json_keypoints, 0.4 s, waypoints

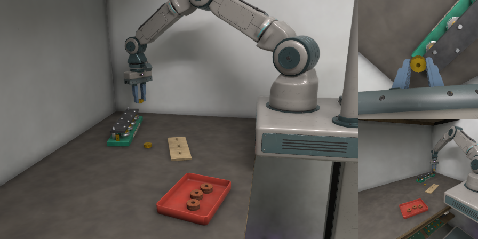R 655 -208 903, -1 0 -100, 58 82 -1, 25. Base. Camera 169 1090 1252, 23 -92 -31, -97 -23 -3
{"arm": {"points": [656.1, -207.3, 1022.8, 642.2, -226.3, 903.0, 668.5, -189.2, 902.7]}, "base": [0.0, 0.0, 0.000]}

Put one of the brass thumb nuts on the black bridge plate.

{"arm": {"points": [707.2, -203.9, 1010.0, 702.0, -213.7, 890.1, 711.6, -196.2, 889.9]}, "base": [-0.4, 0.0, 0.000]}
